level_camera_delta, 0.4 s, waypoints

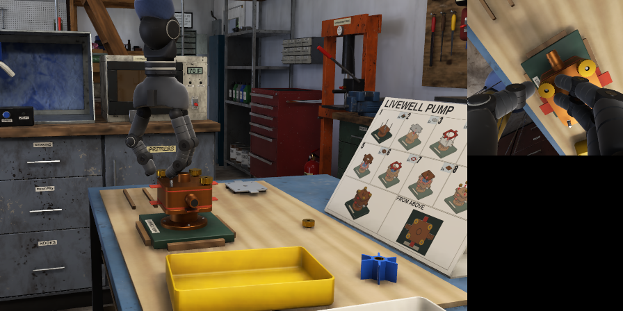R -140 196 1059, 1 100 1, 96 0 -28, 27, tips 0 -26 176, 15 23 177, -15 24 178. Base. Camera 331, 0 16 99, 100 -1 0

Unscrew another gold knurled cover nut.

R502500502500589501501t500499500i500501500m500500500 B500500500
